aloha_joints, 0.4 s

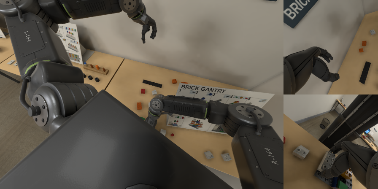R joints 70 -1 -115 97 105 -72 -100, 211 54 820, 0 0 -100, -97 -23 0, 58, tips 12 4 105, 19 74 106, 5 75 105, -8 35 47, -18 35 42. L joints 129 73 -121 114 84 -60 33, 511 310 1125, 0 0 -100, -98 18 0, 45, tips 12 -10 104, 20 -68 105, 5 -68 105, -8 -34 55, -18 -33 50. Torso joints 765. Base. Camera 105 42 1416, 38 29 -88, 61 -79 0
[2.259, 1.267, -2.111, 1.983, 1.464, -1.043, 0.572, 0.55, 0.012, -0.010, 0.104, 0.020, -0.068, 0.105, 0.005, -0.068, 0.105, -0.008, -0.034, 0.055, -0.018, -0.033, 0.050, 1.228, -0.025, -2.011, 1.694, 1.832, -1.251, -1.738, 0.72, 0.012, 0.004, 0.105, 0.019, 0.074, 0.106, 0.005, 0.075, 0.105, -0.008, 0.035, 0.047, -0.018, 0.035, 0.042, 0.765, 0.000, 0.000, 0.000]

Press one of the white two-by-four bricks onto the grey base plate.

[2.259, 1.268, -2.111, 1.983, 1.465, -1.042, 0.572, 0.56, 0.012, -0.011, 0.104, 0.020, -0.068, 0.105, 0.005, -0.068, 0.105, -0.008, -0.034, 0.055, -0.017, -0.033, 0.050, 1.224, -0.027, -2.014, 1.687, 1.828, -1.248, -1.740, 0.54, 0.014, 0.026, 0.103, 0.019, 0.063, 0.106, 0.005, 0.063, 0.104, -0.009, 0.036, 0.047, -0.018, 0.035, 0.042, 0.765, 0.000, 0.000, 0.000]
